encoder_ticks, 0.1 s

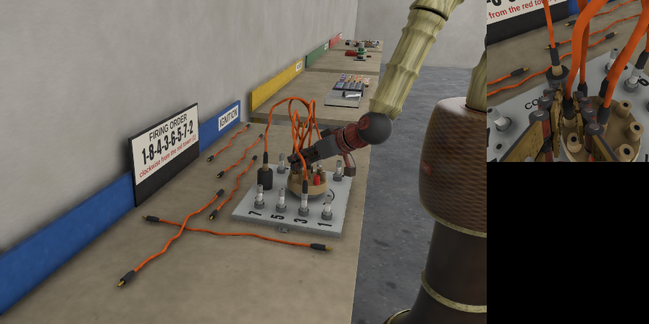R joints -26 7 86 62 -88 53 151, 602 30 134, 55 -62 -56, -76 -65 -3, 13. Torso joints 397. Base. Camera 787 1130 572, -2 -93 -37, -100 2 1
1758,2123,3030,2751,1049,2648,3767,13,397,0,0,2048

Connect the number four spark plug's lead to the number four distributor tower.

1758,2126,3030,2750,1047,2647,3767,0,397,0,0,2048
